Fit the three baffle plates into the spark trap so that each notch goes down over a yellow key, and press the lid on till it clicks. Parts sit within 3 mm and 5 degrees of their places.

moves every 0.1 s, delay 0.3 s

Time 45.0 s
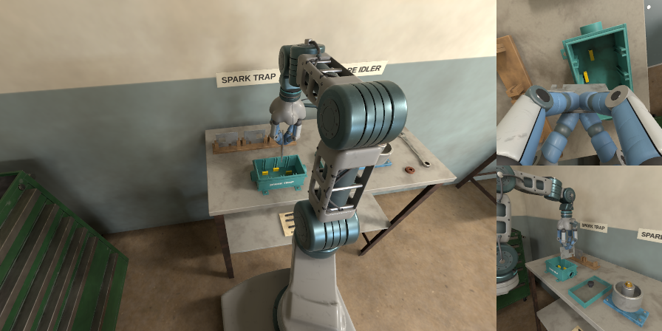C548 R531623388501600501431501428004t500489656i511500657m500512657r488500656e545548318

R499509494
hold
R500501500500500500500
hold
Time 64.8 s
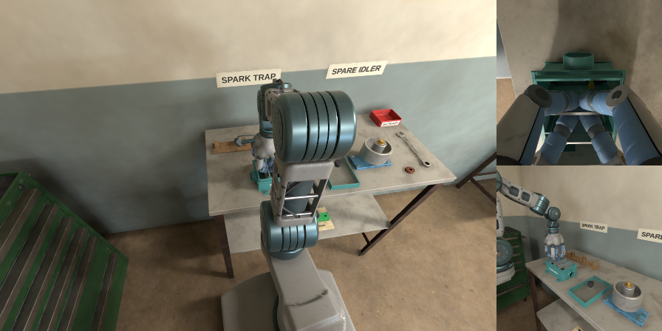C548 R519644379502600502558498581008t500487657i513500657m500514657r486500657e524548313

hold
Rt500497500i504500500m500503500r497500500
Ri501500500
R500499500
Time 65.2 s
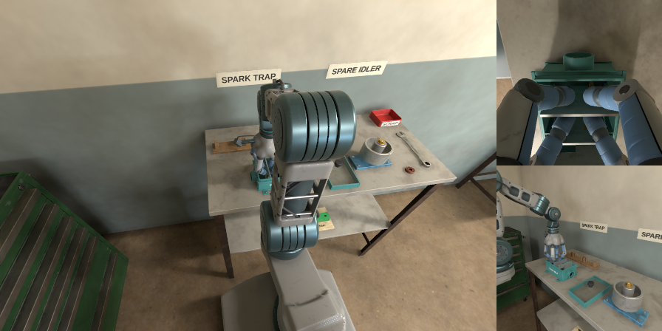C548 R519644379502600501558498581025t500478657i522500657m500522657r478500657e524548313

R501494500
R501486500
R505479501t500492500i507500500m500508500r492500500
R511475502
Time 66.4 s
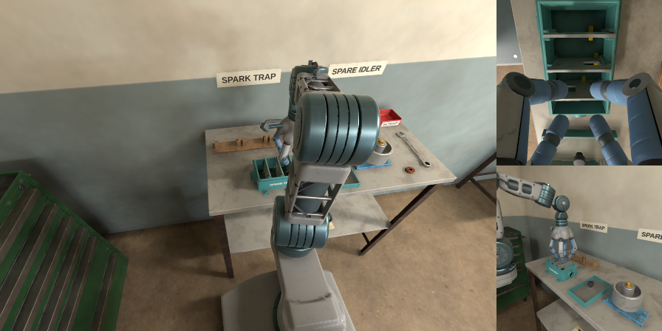C548 R542632382501600501559498581044t500468657i531500657m500532657r468500657e531548312

R561501509500501500500
R554502508500501500500
R542507506
R530515505500501499500
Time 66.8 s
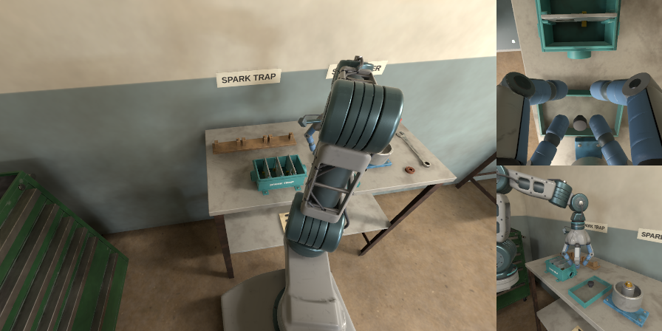C548 R572632387500600500560500580044t500468657i531500657m500532657r468500657e546549322

R518520503
R508521501
R502516500
R500507500
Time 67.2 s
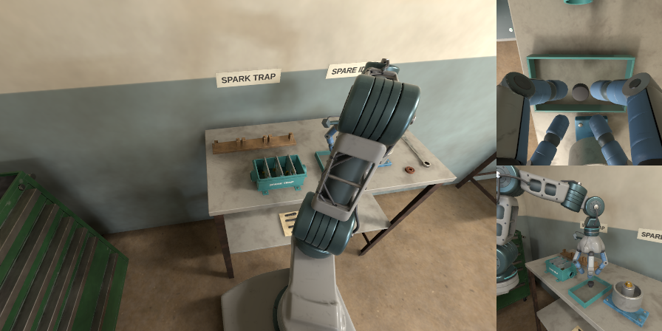C548 R587638390500600500561500579044t500468657i531500657m500532657r468500657e555551328

hold
hold
R499507501
R498515502r499500500
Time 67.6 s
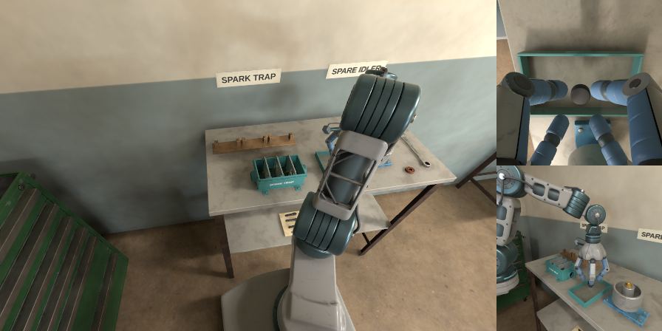C548 R587642390500600500561500579044t500468657i531500657m500532657r468500657e556551330

R499517501t500505499i490500497m500490497r509500497
R500515500t500503500i496500500m500496500r504500500
R500511500t500503501i496500501m500497501r503500501
R500508500t500502501i499500502m500499502r501500502
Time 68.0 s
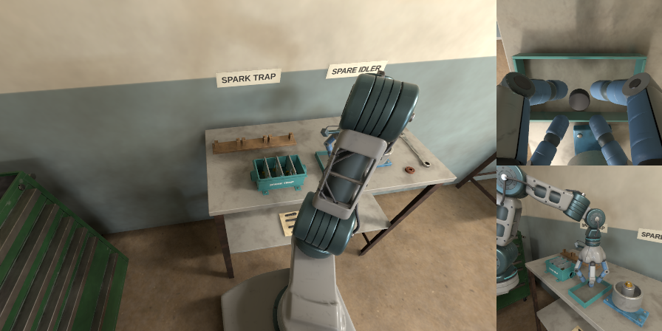C548 R587646390500600500561500579044t500468657i531500657m500532657r468500657e556552331

Rt500503501i497500501m500497501r503500501
Rt500505500i495500500m500495500r504500500
R500500500t500505500i494500500m500494500r505500500
Rt500505500i494500500m500495500r505500500
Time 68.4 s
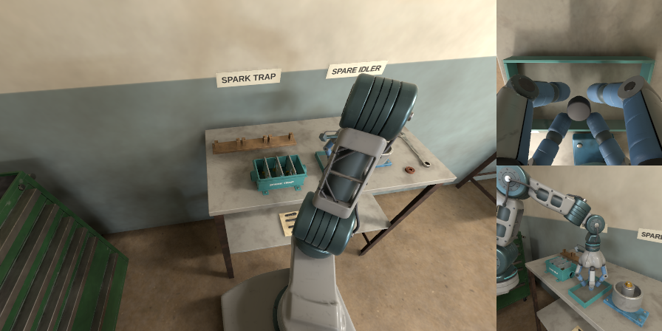C548 R587650390500600500561500579035t500472657i526500658m500527658r473500657e557553333

Rt500505500i499500500m500495500r505500500
Rt500501499i497500498m500497498r502500499
Rt500511494i481500490m500482490r517500491
Rt500520488i467500480m500468480r530500481
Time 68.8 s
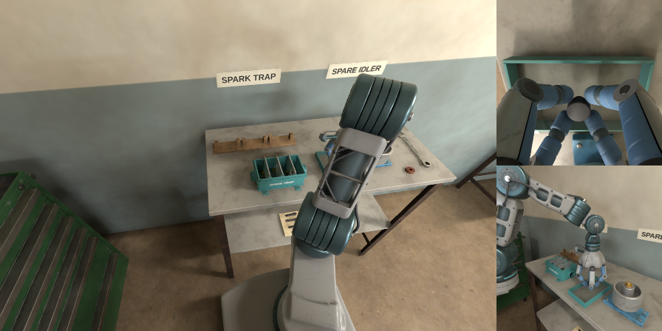C548 R587650390500600500561500579025t500478658i522500658m500522658r478500658e557553333

R500498500t500526484i460500472m500461472r538500473
R500491500t500525485r537500474
R500481500m500462473
R500466500
R499455500500499500500
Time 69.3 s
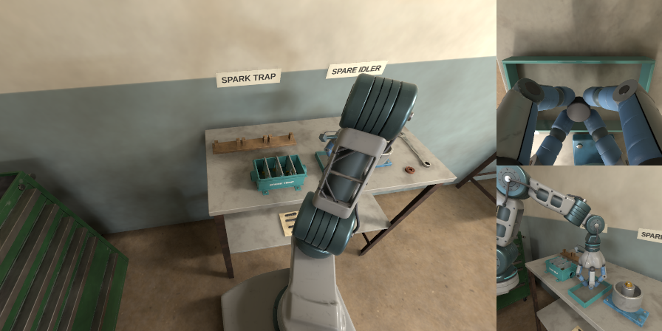C548 R587650390500600500561500579021t500480656i520500657m500520657r480500656e557552332

R494457499500495500500
R488467498500491500500
R480478497500483500500
R472486496500476500500
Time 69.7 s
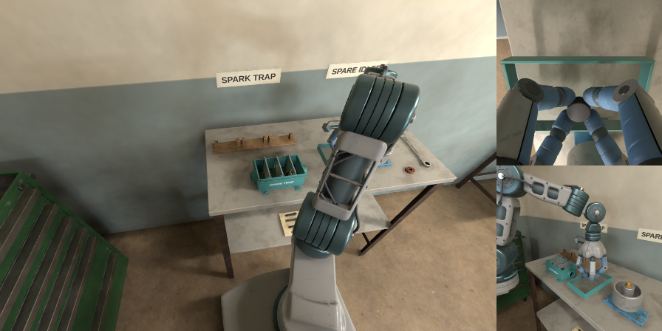C548 R587637390501600500560499580021t500480656i519500657m500520657r480500656e555551329

R465494494499469500500
R462499494499465500500
R461500494499463500500
R461500494500463501500
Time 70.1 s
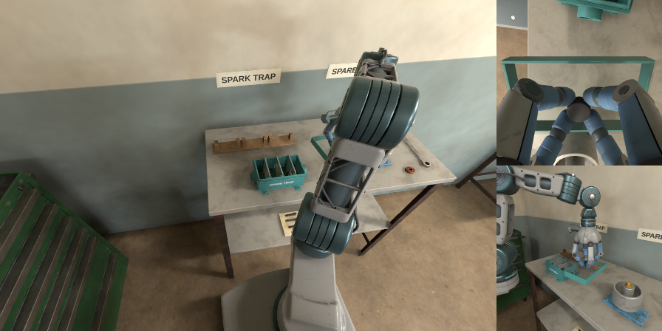C548 R579627389501600501540499592021t500480656i519500657m500520657r480500656e550549323

R460500493500463501500
R460500493499463500500
R460500494499463500500
R460500494500463500500
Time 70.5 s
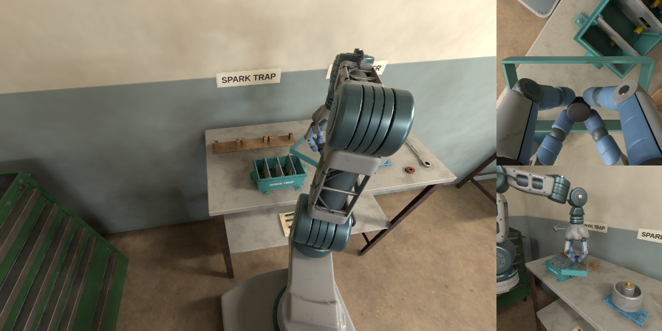C548 R562627386501600501487500599021t500480656i519500657m500520657r480500656e545548317

R458501493500467500500
R456503493500473500500
R466506495500484501500
R481509497500494501500
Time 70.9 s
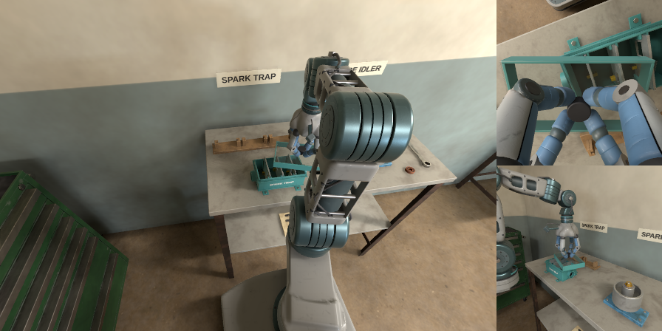C548 R545627383501600500437500577021t500480656i519500657m500520657r480500656e541548312

R493506498
R498502499500500500500
R500499500
hold
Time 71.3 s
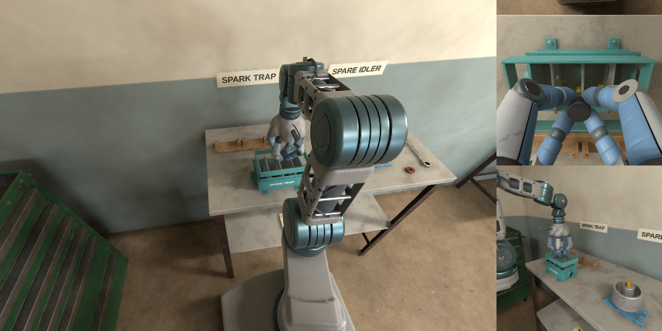C548 R531630381500600501418500558021t500480656i519500657m500520657r480500656e539548311

hold
hold
R500504500499500501500
R500509500499500503500
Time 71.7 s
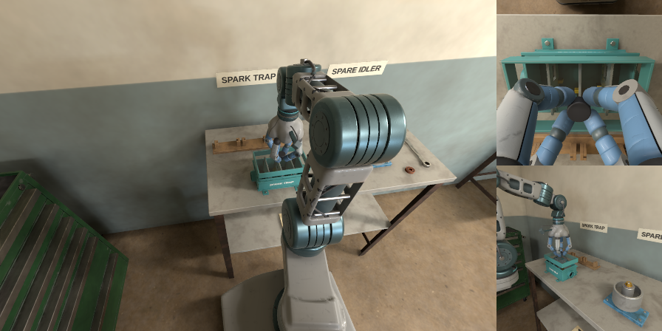C548 R530631381500600501418500558021t500480656i519500657m500520657r480500656e538548311

R501511501
R501509500t500523486
R500508499
R500507500
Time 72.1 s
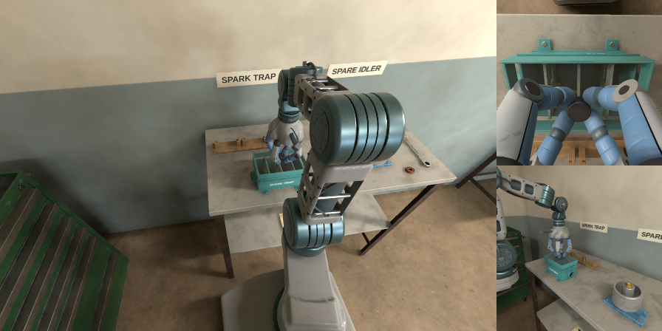C548 R530633381498600500418499558021t500480656i519500657m500520657r480500656e539548312

R500507500
R500509501
R500512501
R500515501
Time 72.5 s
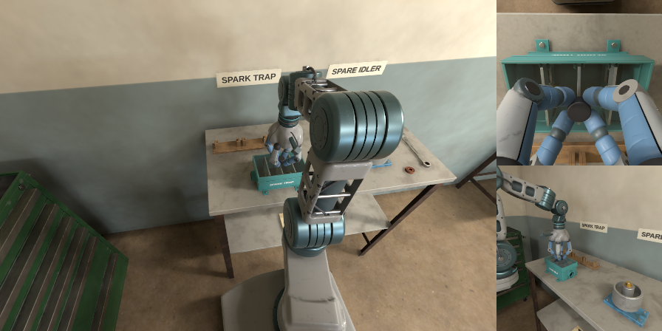C548 R530636381498600500418498558021t500480656i520500657m500520657r480500656e539548313

R500517501
R501518501
hold
hold
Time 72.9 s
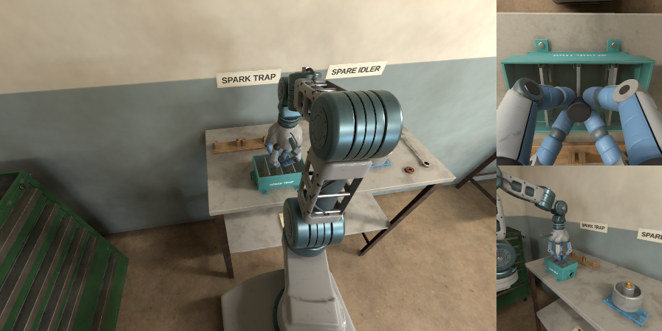C548 R530637382498600500418498558021t500480656i519500657m500520657r480500656e539548315

R501511501
R501505501
R501501501
R501499501
hold
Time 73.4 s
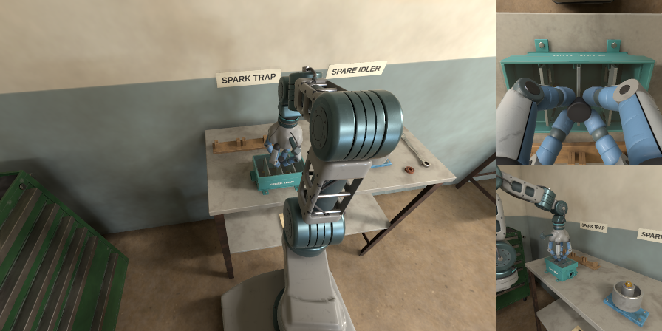C548 R530637381498600500418498558021t500480656i520500657m500520657r480500656e539548314

R501499501
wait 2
R501500501t500513494i479500489m500479489r520500490
R501501501t500499500i500500499m500499500r499500500
Rt500498500i502500500m500502500r498500500
R501499501t500496500i504500500m500504500r496500500
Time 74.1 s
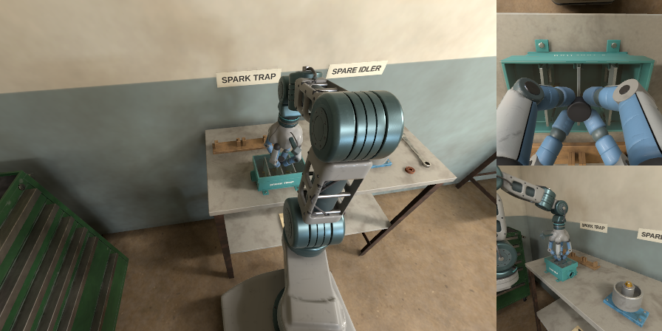C548 R530637381498600500418498558022t500480656i520500657m500520657r480500656e539548313

R501493501t500491500i510500500m500511500r491500500
R500484500t500497501i504500500m500504500r497500501
R500476497t500487501i513500500m500513500r487500501
R500471495t500479501i521500500m500521500r478500501
R500469494
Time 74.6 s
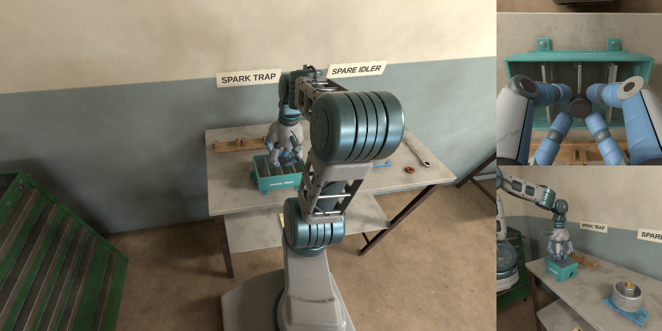C548 R530634381498600500418498558035t500473656i527500657m500527657r474500657e539548313

R500469492
R500470488
R501472486
R501477486m500501500
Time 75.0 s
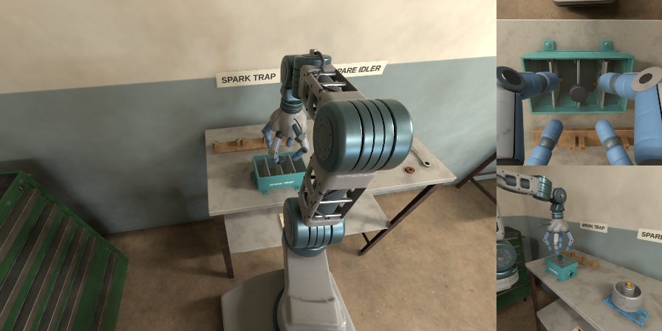C548 R530620378498600500418498558076t500452657i547500657m500547658r453500658e539548307

R501483489
R501492494
hold
R500501500
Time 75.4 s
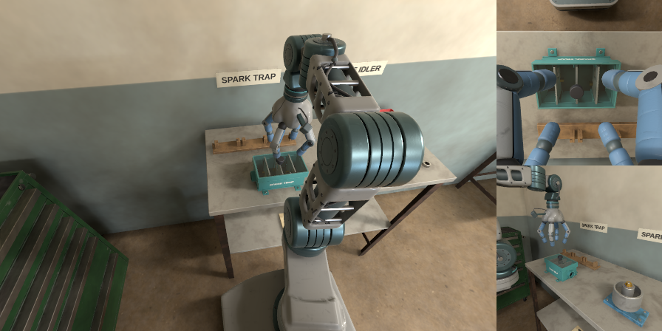C548 R531611373498600500418498558079t500451657i549500657m500549658r451500658e540548302

hold
hold
hold
hold
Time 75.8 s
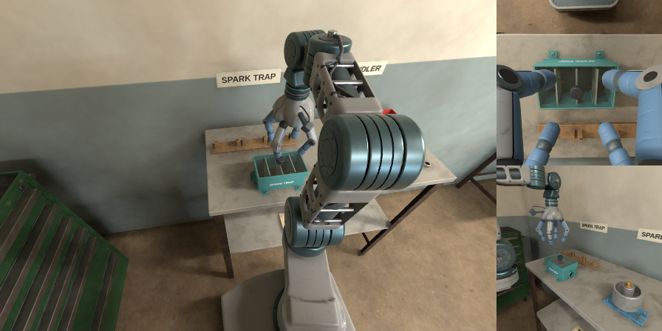C548 R531609372498600500418498558079t500451657i549500657m500549658r451500658e539548301

hold
hold
hold
hold
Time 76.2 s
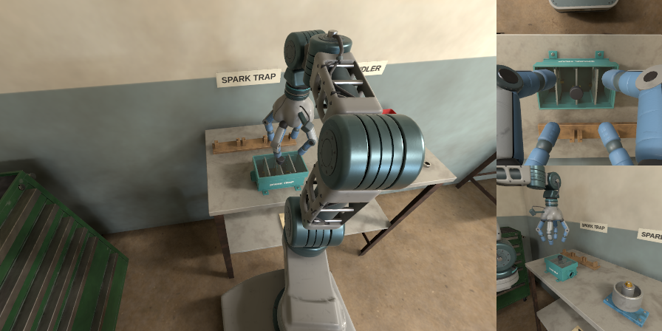C548 R531609372498600500418498558079t500451657i549500657m500549658r451500658e539548301

hold
hold
hold
hold
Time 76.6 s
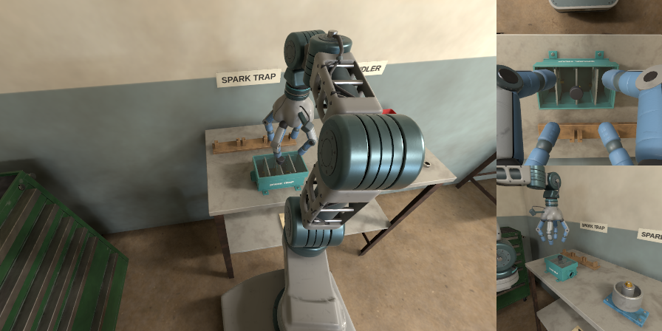C548 R531609372498600500418498558079t500451657i549500657m500549658r451500658e539548301

done
